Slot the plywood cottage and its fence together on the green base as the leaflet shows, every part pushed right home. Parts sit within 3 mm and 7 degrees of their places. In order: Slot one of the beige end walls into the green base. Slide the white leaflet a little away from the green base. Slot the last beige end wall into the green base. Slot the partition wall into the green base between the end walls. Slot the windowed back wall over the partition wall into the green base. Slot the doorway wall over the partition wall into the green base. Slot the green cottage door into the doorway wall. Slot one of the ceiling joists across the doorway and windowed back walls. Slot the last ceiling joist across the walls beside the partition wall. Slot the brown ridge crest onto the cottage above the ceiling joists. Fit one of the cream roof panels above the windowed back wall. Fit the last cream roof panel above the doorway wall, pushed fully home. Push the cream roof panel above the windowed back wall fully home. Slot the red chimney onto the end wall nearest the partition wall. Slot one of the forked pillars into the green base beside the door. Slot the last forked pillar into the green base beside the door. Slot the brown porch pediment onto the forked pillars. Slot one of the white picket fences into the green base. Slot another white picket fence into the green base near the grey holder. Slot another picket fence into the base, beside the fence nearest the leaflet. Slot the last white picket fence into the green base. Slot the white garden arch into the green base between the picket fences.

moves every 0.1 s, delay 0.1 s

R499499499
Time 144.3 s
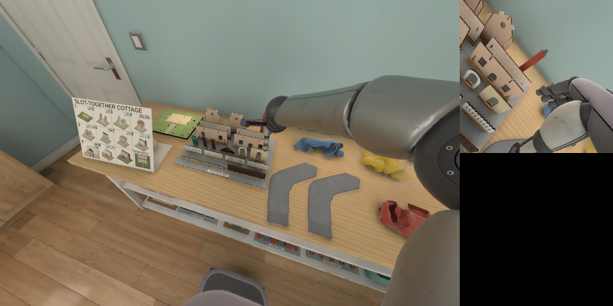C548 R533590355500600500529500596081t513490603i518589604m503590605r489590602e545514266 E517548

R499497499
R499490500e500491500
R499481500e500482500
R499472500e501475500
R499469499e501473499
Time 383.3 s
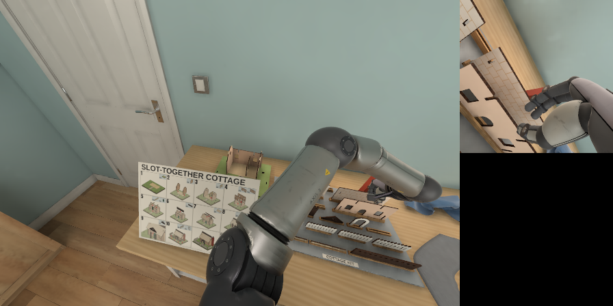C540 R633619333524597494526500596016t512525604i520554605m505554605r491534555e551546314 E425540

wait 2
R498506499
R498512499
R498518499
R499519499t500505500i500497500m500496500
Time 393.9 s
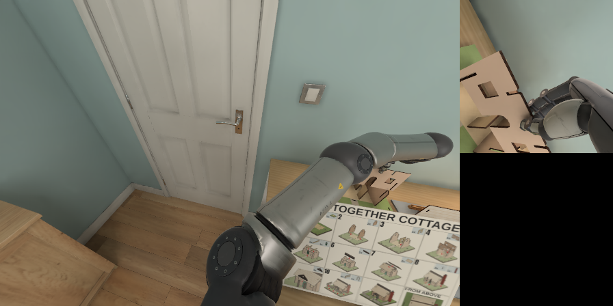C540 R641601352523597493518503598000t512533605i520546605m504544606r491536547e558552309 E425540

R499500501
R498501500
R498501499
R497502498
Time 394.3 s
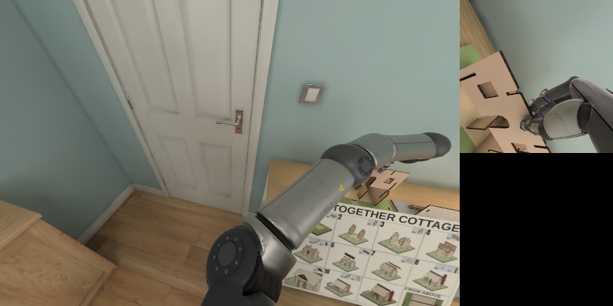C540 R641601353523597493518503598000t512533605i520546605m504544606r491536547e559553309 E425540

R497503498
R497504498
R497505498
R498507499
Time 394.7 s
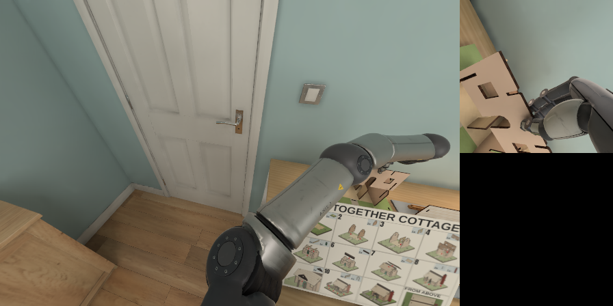C540 R641602353523597493518502598000t511533605i519546605m504544606r491536547e559552309 E425540

R499498500
R499496500
hold
hold
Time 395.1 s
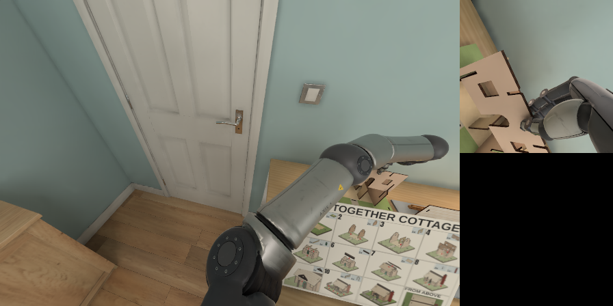C540 R641603353523597493518503598000t512533605i519546605m504544606r491536547e559553309 E425540

R498497498
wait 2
R497499499
hold
R497500499
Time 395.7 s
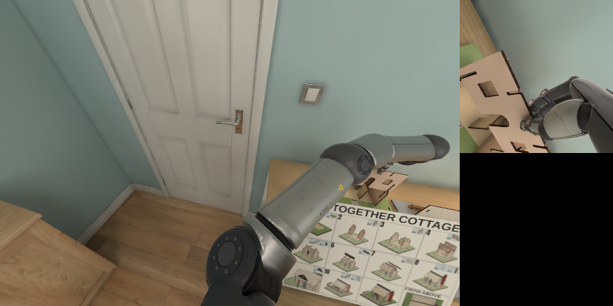C540 R641603352523597493518503598000t512533605i520546605m504544606r491536547e559552309 E425540

hold
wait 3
R498500499500500499500t501521491i498490495m500488492
R498501499t502529486i497486493m499484490
R498502499500500498500t503530485
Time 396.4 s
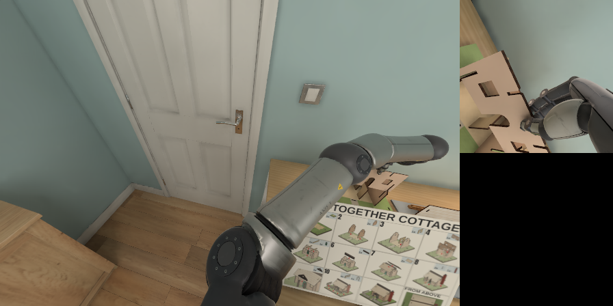C540 R641603352523597493518502598000t511533605i519545605m504543605r491536547e558552309 E425540

R498503499499500498500m499485491
R498505499499500497500m498486491
R498506500499500497500
R498507500
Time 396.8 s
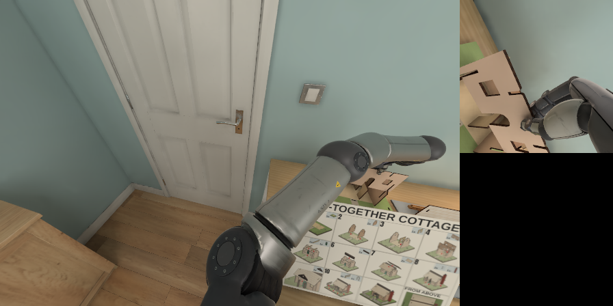C540 R641603353526596493518503598000t511533605i516545605m505543605r491536547e558552311 E425540

R498507500
R498506499
R499506499
R500507499
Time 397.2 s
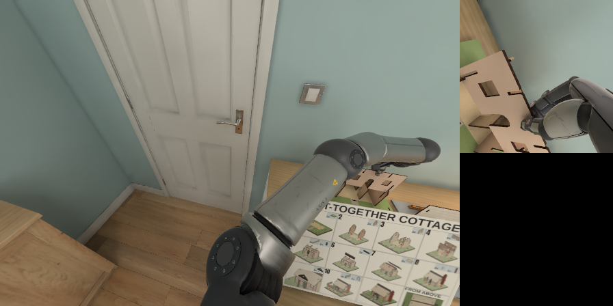C540 R641605353528596492518503598000t511533605i516545605m505543605r491536547e557552312 E425540

R500507499
R499507499t502529485i501488494m498485490
R499505499
R500505499
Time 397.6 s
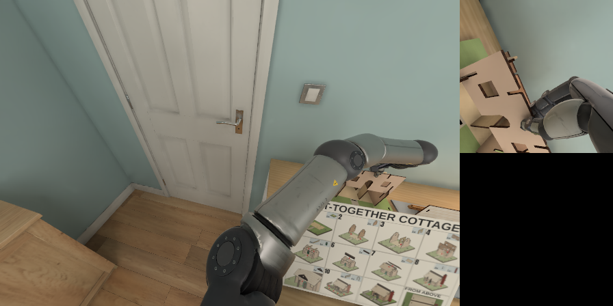C540 R641607353528596492518503598000t512533605i517545605m505543605r491536547e557552312 E425540

R500505499
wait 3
R500505499
R500507498500499501500i494488495m498486492
R501508498500499502500
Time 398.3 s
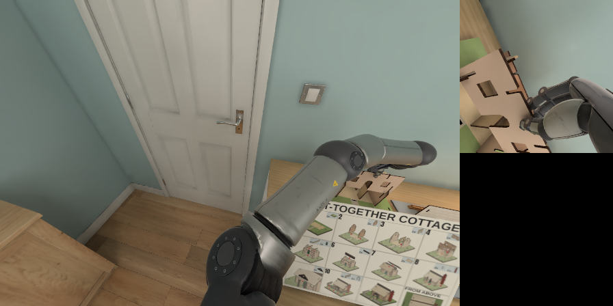C540 R641607353528596492518502598000t513533605i522544604m506543604r491536547e557553312 E425540

R502509498
R503511498500500502500
R501500500500500500500
Rt505531484i500487494m499487492
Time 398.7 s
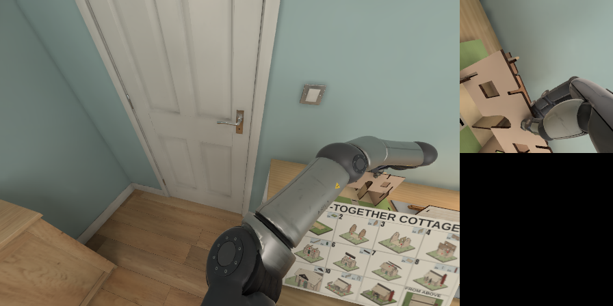C540 R641608353527596493518502598000t511533605i517545605m505543605r491536547e559554311 E425540

hold
hold
hold
hold
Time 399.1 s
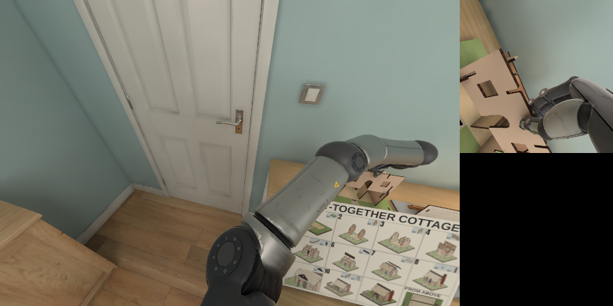C540 R641607353527596493518502598000t513533605i521545605m506543605r491536547e558553311 E425540

R499499500
hold
hold
hold
R498499499
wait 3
Rt503526488i496489495m499489495
R498500499t501510496i498496498m499496498
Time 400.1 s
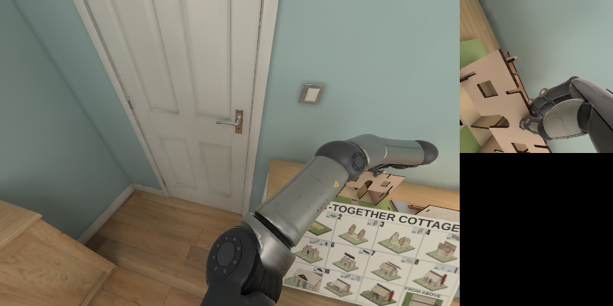C540 R640607353527596493518502598000t513533605i521545605m506543605r491536547e557552311 E425540

R499501499t500499500i501501500m500501500
R499502499t500498500i501502500m503502500
Rt500497500i501503500m502503500
Rt500496500i501504500m501504500
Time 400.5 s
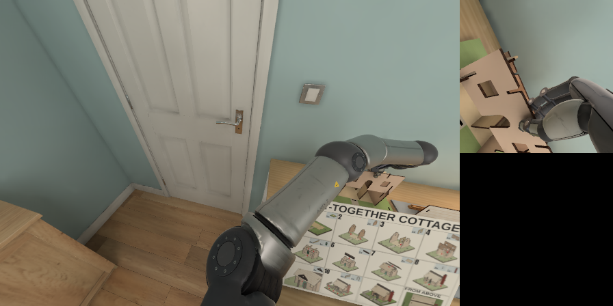C540 R641608353527596493518503598003t513531605i520547605m505545605r491536547e557553311 E425540

Rt500493499i500507500m501508499r500499503
Rt500495499i500505500m500507500r500499504
Rr500500505
Rr500499505
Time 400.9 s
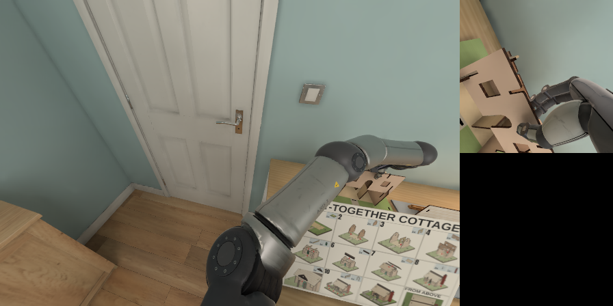C540 R641608353527596493518502598015t513525604i521553605m505552605r491535550e557553311 E425540

Rt500501500r500499504
Rt500501500r500499503
R498498499i499500500
R498497499
R498495499
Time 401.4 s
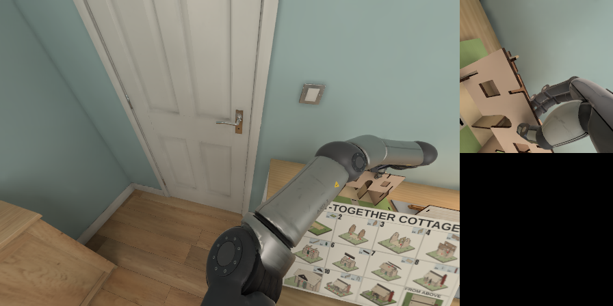C540 R641608353527596493518503598015t513526604i520553605m505553605r492534555e557553311 E425540

R498491499
R498487499
R498483499
R498482499
